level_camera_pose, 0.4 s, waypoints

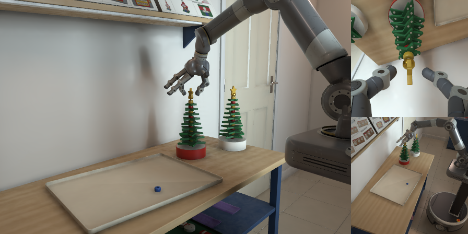R 74 158 1419, -21 90 38, -93 -7 -36, 47, tips 0 -36 176, 30 120 161, 0 34 178, -30 118 162. Base. Camera 482, 0 20 98, 100 1 0
R518540605479590538407493464047t500500500i500500500m500500500r500500500 B500500500

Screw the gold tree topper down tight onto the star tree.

R518538603484591539407499464050t500498500i500504497m500501500r500506495
